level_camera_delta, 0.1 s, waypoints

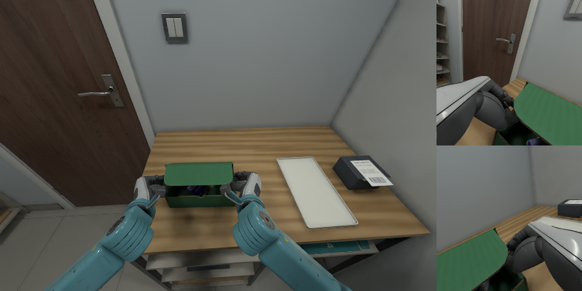R 48 443 327, -51 58 64, 77 -1 63, 3, tips 18 38 123, 20 58 126, 4 55 126. L -167 446 318, 45 58 68, 83 1 -56, 3, tips 15 -32 124, 24 -54 127, 4 -47 125. Base. Head -2 42. Camera 549, 0 67 74, 100 0 0

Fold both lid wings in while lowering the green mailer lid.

R496505500498498500497t499516494i500483493m501492496 L499499500498502499497t499500500i501499500m500499500 B500501499 E497499
